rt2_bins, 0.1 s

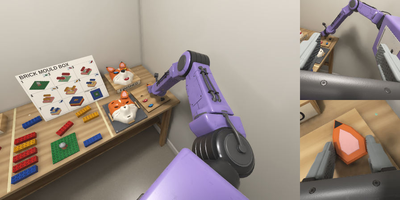R 611 -573 37, 68 -38 -63, -49 -87 1, 53. L 330 258 508, 0 -100 -7, -100 0 -1, 94. Base. Head -45 48. Camera 106 -55 700, 48 -47 -74, -70 -71 0

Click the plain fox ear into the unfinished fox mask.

0 130 134 138 128 128 132 138 128 128 128 128 128 128 0 128 128 128 128 128
